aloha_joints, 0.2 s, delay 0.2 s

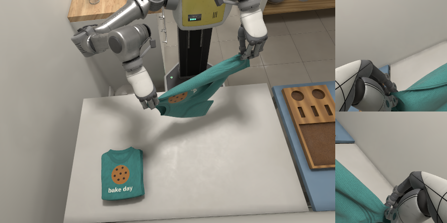R joints 62 68 -30 117 75 -88 40, 642 -282 310, 0 0 -100, 95 30 0, 0, tips 19 50 131, 25 61 135, 7 57 134, -11 54 132. L joints 114 55 -73 129 90 -100 113, 528 65 377, -1 0 -100, -96 -30 1, 0, tips 19 -52 131, 27 -63 136, 6 -61 134, -11 -56 131. Torso joints 651. Base. Camera 1007 -203 938, -45 -3 -89, 9 99 -8
[1.996, 0.962, -1.273, 2.250, 1.570, -1.741, 1.980, 0.00, 0.019, -0.052, 0.131, 0.027, -0.063, 0.136, 0.006, -0.061, 0.134, -0.011, -0.056, 0.131, 1.081, 1.186, -0.527, 2.039, 1.306, -1.529, 0.689, 0.00, 0.019, 0.050, 0.131, 0.025, 0.061, 0.135, 0.007, 0.057, 0.134, -0.011, 0.054, 0.132, 0.651, 0.000, 0.000, 0.000]

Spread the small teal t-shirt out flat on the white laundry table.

[2.156, 0.943, -1.296, 2.227, 1.722, -1.745, 2.045, 0.00, 0.023, -0.084, 0.111, 0.020, -0.037, 0.123, 0.006, -0.049, 0.129, -0.011, -0.056, 0.131, 1.081, 1.265, -0.451, 2.071, 1.419, -1.550, 0.652, 0.00, 0.023, 0.084, 0.111, 0.020, 0.036, 0.123, 0.006, 0.047, 0.128, -0.011, 0.055, 0.132, 0.651, 0.000, 0.000, 0.000]
